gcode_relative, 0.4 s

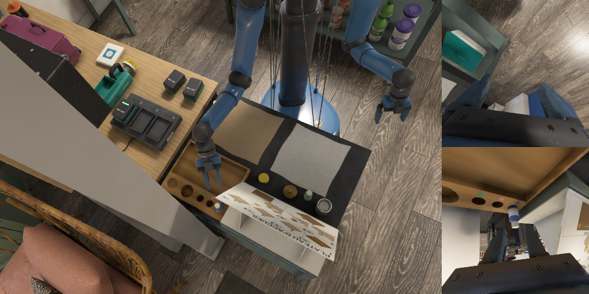R 658 -436 984, 74 8 -67, -11 99 0, 38. L 404 321 916, 26 0 -97, 0 100 0, 94. Base. Camera 1051 -235 2278, -39 -12 -91, 3 99 -14

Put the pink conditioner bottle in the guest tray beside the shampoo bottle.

T1 G91 G1 X-68.6 Y6.1 Z1.2 A0.2 B-0.1 C-17.0 S37.9
